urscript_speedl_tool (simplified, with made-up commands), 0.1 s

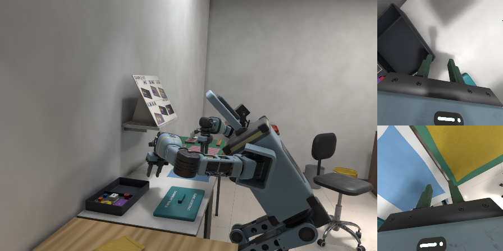R 130 499 1894, 0 100 -1, 55 1 84, 40. L -156 513 1468, -25 95 19, 87 14 47, 40. Base. Camera 1352, 1 16 99, 100 -6 0

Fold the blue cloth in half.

right: speedl(in_tool([0.013, -0.045, 0.031, -0.01, 0.00, 0.71]), a=5)
right: rq_move(162)
left: speedl(in_tool([0.110, 0.224, 0.005, -0.22, -0.22, 0.62]), a=5)
left: rq_move(163)
set_base([0.000, 0.000, 0.00])
